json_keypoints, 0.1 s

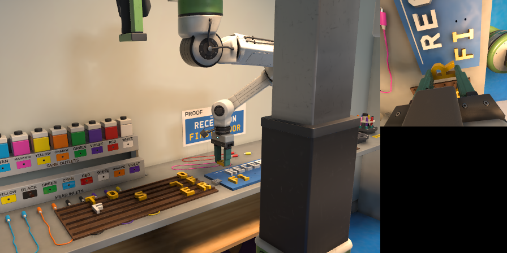R 487 -217 938, 0 0 -100, -100 -1 0, 49. Base. Camera -552 637 1406, 81 -54 -23, -56 -83 -2
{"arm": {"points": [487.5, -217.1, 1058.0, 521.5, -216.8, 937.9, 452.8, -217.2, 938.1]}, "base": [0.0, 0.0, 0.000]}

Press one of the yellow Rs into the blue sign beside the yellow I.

{"arm": {"points": [456.5, -271.3, 1056.6, 485.5, -271.6, 936.5, 426.6, -272.1, 936.7]}, "base": [-0.1, 0.1, 0.000]}
